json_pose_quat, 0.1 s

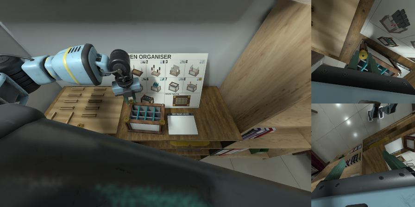R 290 -321 359, 0 0 -100, 0 100 0, 110. L 429 222 121, 0 0 -100, 49 -87 0, 24. Base. Head 15 53. Camera 142 19 541, 58 15 -80, 26 -97 0
{"right": {"position": [0.290, -0.321, 0.359], "rotation": [0.000, 0.000, 1.000, 0.000], "gripper": 0.110}, "left": {"position": [0.429, 0.222, 0.121], "rotation": [0.001, -0.967, -0.256, 0.002], "gripper": 0.024}, "base": [0.000, 0.000, 0.000], "head": [0.259, 0.931]}

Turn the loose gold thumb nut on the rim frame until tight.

{"left": {"rotation": [0.001, -1.000, -0.023, 0.002], "gripper": 0.020}}
